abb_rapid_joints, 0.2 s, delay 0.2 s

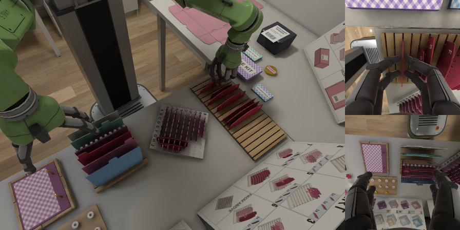R joints 19 -26 86 48 127 138 19, 453 -323 230, 0 0 -100, 0 100 0, 126, tips 18 -74 147, 18 74 147, -18 74 147, -18 -74 147. L joints 12 -13 39 66 44 -115 -158, 448 248 51, -1 -11 -99, 100 -9 0, 6, tips 19 11 147, 18 -11 146, -18 -11 146, -18 11 147. Torso joints 838. Base. Camera 737 -251 654, -38 35 -86, 62 78 4
T_ROB_R: MoveAbsJ [18.6,-25.9,86.2,47.8,127.2,138.4,18.6], vmax, fine, tool0;
T_ROB_R: g_MoveTo 126.1;
T_ROB_R: Set_thumb [18.4,-73.8,146.7];
T_ROB_R: Set_index [18.4,73.7,146.7];
T_ROB_R: Set_middle [-18.4,73.7,146.7];
T_ROB_R: Set_ring [-18.4,-73.7,146.7];
T_ROB_L: MoveAbsJ [11.8,-12.5,38.5,66.4,44.2,-115.1,-158.3], vmax, fine, tool0;
T_ROB_L: g_MoveTo 5.7;
T_ROB_L: Set_thumb [18.6,10.6,146.7];
T_ROB_L: Set_index [18.4,-11.1,146.5];
T_ROB_L: Set_middle [-18.4,-11.2,146.5];
T_ROB_L: Set_ring [-18.4,10.9,146.6];
Set_torso [838.5];
Set_base [0.0,0.0,0.0];

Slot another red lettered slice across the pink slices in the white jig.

T_ROB_L: MoveAbsJ [11.7,-12.3,38.0,66.1,43.7,-114.2,-158.7], vmax, fine, tool0;
T_ROB_L: g_MoveTo 0.0;
T_ROB_L: Set_thumb [18.6,5.4,146.7];
T_ROB_L: Set_index [18.4,-6.1,146.5];
T_ROB_L: Set_middle [-18.4,-6.2,146.5];
T_ROB_L: Set_ring [-18.4,5.8,146.7];
